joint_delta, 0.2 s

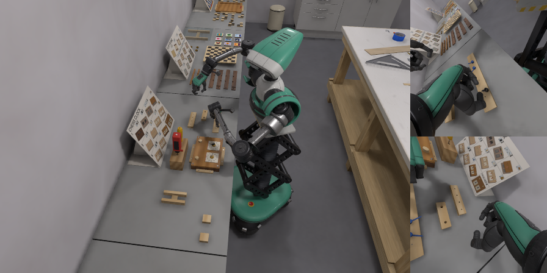R joints 96 101 -90 135 83 -54 11, 390 -300 995, 1 -1 -100, 90 43 0, 16, tips 17 25 107, 17 69 108, 6 43 74, -10 41 66, -22 39 60. L joints 65 29 -73 116 83 -70 -29, 311 -70 920, 0 1 -100, 31 95 2, 10, tips 17 -29 106, 17 -65 108, 7 -43 74, -10 -40 66, -21 -39 60. Torso joints 269. Base. Camera 661 1355 2155, -14 -72 -68, -98 18 1

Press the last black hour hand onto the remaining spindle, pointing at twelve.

R499500500500500501500499t500500500i500500500m500501499r500500499l500500500 L487492489494480515500499t500500500i500500500m500500500r500500500l500500500 B500500500
